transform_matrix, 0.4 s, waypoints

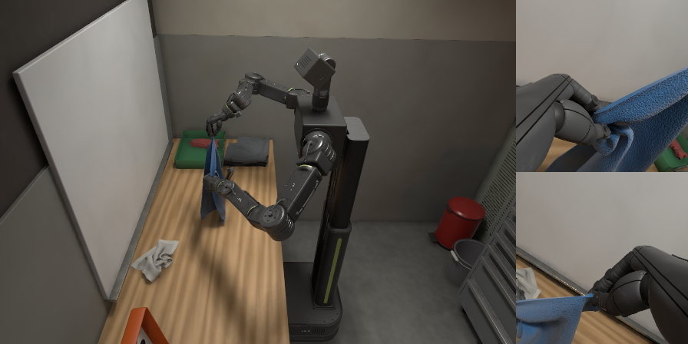R 493 -45 487, 17 25 -95, 98 5 19, 0, tips 13 36 104, 19 41 105, 2 40 106, -11 39 102, -23 39 92. L 492 47 341, 1 -94 -34, -100 -2 1, 1, tips 6 -35 104, 19 -46 107, 2 -51 109, -11 -39 103, -23 -40 92. Base. Camera 310 1260 1254, -1 -81 -59, -100 0 2
right matrix: -0.098 0.980 0.173 0.493 0.967 0.053 0.249 -0.045 0.235 0.192 -0.953 0.487; gripper: 0.000; thumb: 0.013 0.036 0.104; index: 0.019 0.041 0.105; middle: 0.002 0.040 0.106; ring: -0.011 0.039 0.102; little: -0.023 0.039 0.092
left matrix: 0.019 -1.000 0.012 0.492 -0.344 -0.018 -0.939 0.047 0.939 0.014 -0.344 0.341; gripper: 0.001; thumb: 0.006 -0.035 0.104; index: 0.019 -0.046 0.107; middle: 0.002 -0.051 0.109; ring: -0.011 -0.039 0.103; little: -0.023 -0.040 0.092
base: 0.000 0.000 0.000

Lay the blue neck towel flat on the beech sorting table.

right matrix: -0.097 0.980 0.172 0.493 0.967 0.052 0.249 -0.045 0.235 0.191 -0.953 0.487; thumb: 0.019 0.072 0.080; index: 0.014 0.017 0.092; middle: 0.005 0.027 0.098
left matrix: 0.020 -1.000 0.012 0.492 -0.343 -0.018 -0.939 0.047 0.939 0.014 -0.343 0.341; gripper: 0.042; thumb: 0.013 -0.009 0.104; index: 0.017 -0.068 0.106; middle: 0.003 -0.066 0.106; ring: -0.012 -0.066 0.102; little: -0.024 -0.068 0.092
